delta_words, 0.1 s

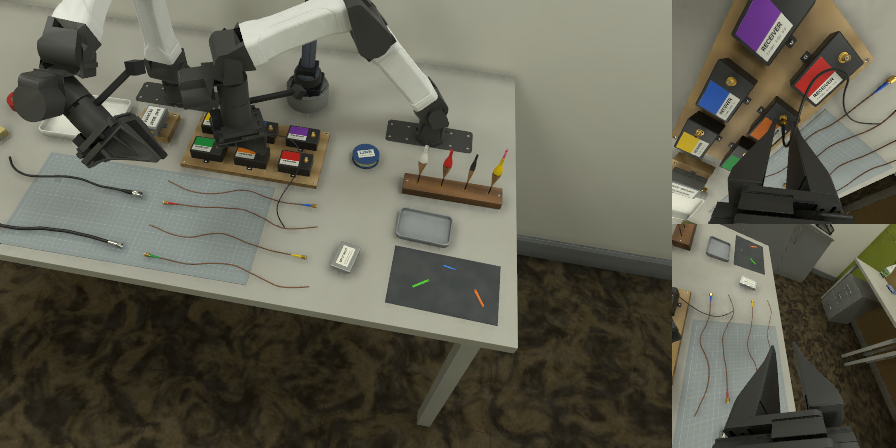R -273 712 638, 69 51 -52, -17 -58 -79, 24. L -121 869 808, -1 100 -1, 32 -1 -95, 20. Camera 928, 3 82 58, 100 -4 0

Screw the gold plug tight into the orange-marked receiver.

R right 0 tipaway 0 L left 1 down 4 away 1 ccw 25
